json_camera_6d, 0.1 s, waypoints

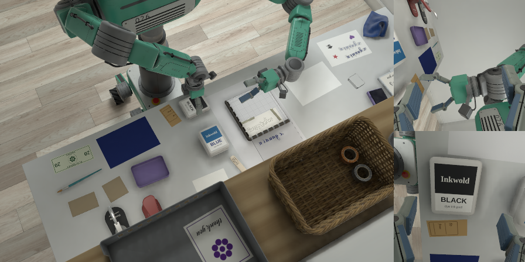R -12 -121 1457, -3 40 91, 37 86 -37, 102. L 169 -140 1334, -88 42 -22, 4 -40 -92, 102. Base. Camera 1368, 4 -40 -92
{"right": {"position": [-0.012, -0.121, 1.457], "rotation": [0.930, -0.324, 0.175, 0.367, 0.855, -0.365], "gripper": 0.102}, "left": {"position": [0.169, -0.140, 1.334], "rotation": [0.474, 0.815, -0.332, 0.039, -0.397, -0.917], "gripper": 0.102}, "base": [0.000, 0.000, 0.000]}

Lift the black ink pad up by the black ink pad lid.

{"right": {"position": [-0.017, -0.124, 1.471], "rotation": [0.874, -0.429, 0.227, 0.483, 0.811, -0.330], "gripper": 0.102}, "left": {"position": [0.168, -0.140, 1.333], "rotation": [0.473, 0.821, -0.319, 0.047, -0.385, -0.922], "gripper": 0.102}, "base": [0.000, 0.000, 0.000]}
